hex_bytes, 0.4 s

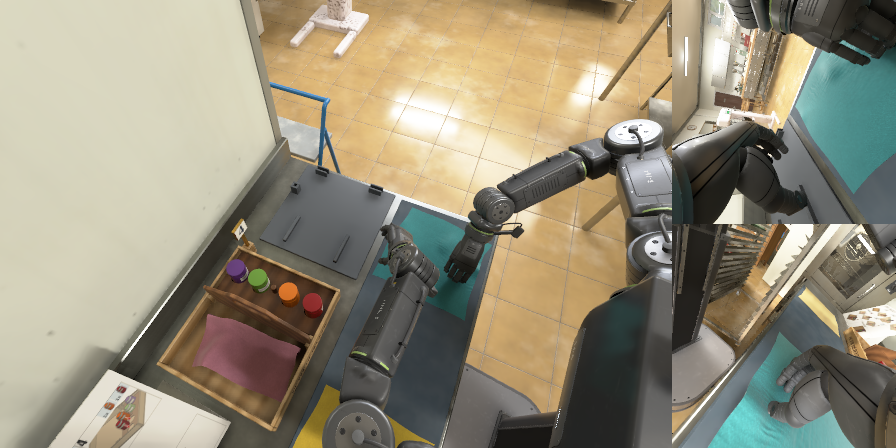R 298 840 363, 0 100 1, -50 1 -86, 20, tips 13 24 104, 17 57 105, 3 57 105, -11 56 102, -23 58 92. L 97 746 385, -44 87 23, -43 3 -90, 50, tips 13 -8 104, 18 -70 105, 3 -71 105, -11 -71 102, -23 -73 92. Base. Camera 857, -3 85 52, 100 3 0

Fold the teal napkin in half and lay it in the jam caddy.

800800800800800800D9E7FC7A98128028028048007F97FB80082B8007FF8298007FF80480080080080060A800800800800800800800800800800800800800800800800800800
